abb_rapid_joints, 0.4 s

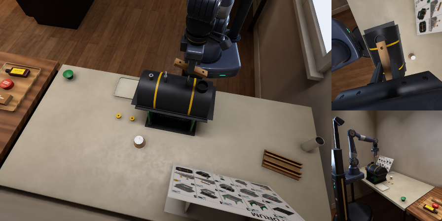R joints 21 4 97 0 80 -102, 357 -115 1127, -1 0 -100, 99 -16 -1, 23. Torso joints 521. Base. Camera 799 -197 1630, -47 0 -88, -3 100 1
MoveAbsJ [21.2,4.0,96.6,0.1,79.8,-102.2], vmax, fine, tool0;
g_MoveTo 22.7;
Set_torso [520.9];
Set_base [0.0,0.0,0.0];

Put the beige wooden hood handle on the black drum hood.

MoveAbsJ [28.8,8.2,97.2,-0.3,74.9,-109.0], vmax, fine, tool0;
g_MoveTo 0.3;
